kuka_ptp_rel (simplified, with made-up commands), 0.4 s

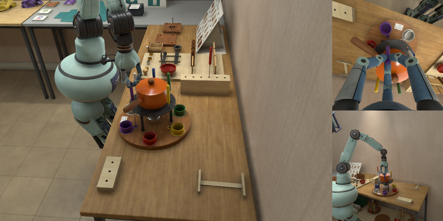R joints 56 14 112 8 51 -136, 246 -357 250, 1 1 -100, 26 96 1, 6, tips 0 -10 146, 10 5 146, -10 6 146. Torso joints 298. Base. Camera 494 -1322 882, -9 78 -62, 100 9 -3

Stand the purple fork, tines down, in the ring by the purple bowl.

PTP_REL {A1 0.38, A2 0.11, A3 1.01, A4 0.62, A5 -1.50, A6 -0.90}
GRIP(18.6)
